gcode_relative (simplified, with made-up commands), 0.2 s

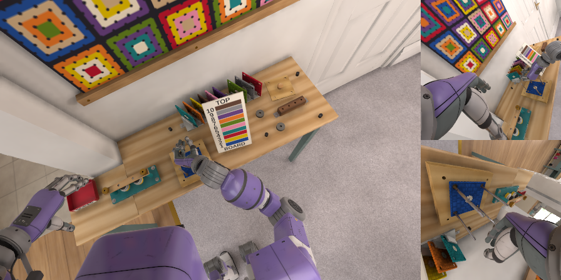R 571 -89 161, 96 -17 -21, 5 88 -47, 12, tips 14 33 124, 23 60 126, 6 60 125, -10 40 66. L 441 198 406, 17 0 -98, -81 58 -14, 96, tips 15 12 123, 21 -106 124, 4 -106 125, -13 -107 122. Base. Camera 229 -174 926, 37 -1 -93, -42 -89 -16

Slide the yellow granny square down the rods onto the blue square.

T1 G91 G1 X7.6 Y-4.7 Z4.1 A5.8 B0.3 C-5.9 S12.3
